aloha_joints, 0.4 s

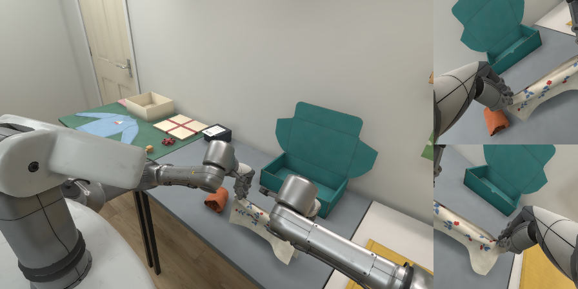R joints 72 52 -72 130 46 -89 91, 596 -97 135, 0 0 -100, 100 2 0, 0, tips 17 42 134, 26 54 136, 5 53 134, -11 51 132. L joints 51 37 -46 128 34 -109 73, 593 108 134, 0 0 -100, -100 -2 0, 0, tips 16 -38 135, 25 -51 135, 9 -53 136, -11 -52 131. Torso joints 647. Base. Camera 48 -272 724, 63 58 -51, 68 -73 1
[0.895, 0.649, -0.799, 2.239, 0.596, -1.897, 1.278, 0.00, 0.016, -0.038, 0.135, 0.025, -0.051, 0.135, 0.009, -0.053, 0.136, -0.011, -0.052, 0.131, 1.260, 0.910, -1.256, 2.262, 0.799, -1.545, 1.595, 0.00, 0.017, 0.042, 0.134, 0.026, 0.054, 0.136, 0.005, 0.053, 0.134, -0.011, 0.051, 0.132, 0.647, 0.000, 0.000, 0.000]

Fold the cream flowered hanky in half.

[0.895, 0.649, -0.799, 2.239, 0.596, -1.897, 1.278, 0.00, 0.020, -0.072, 0.119, 0.019, -0.034, 0.126, 0.006, -0.041, 0.130, -0.011, -0.052, 0.132, 1.260, 0.909, -1.256, 2.261, 0.799, -1.545, 1.595, 0.00, 0.021, 0.074, 0.119, 0.020, 0.034, 0.126, 0.006, 0.047, 0.131, -0.011, 0.052, 0.132, 0.647, 0.000, 0.000, 0.000]
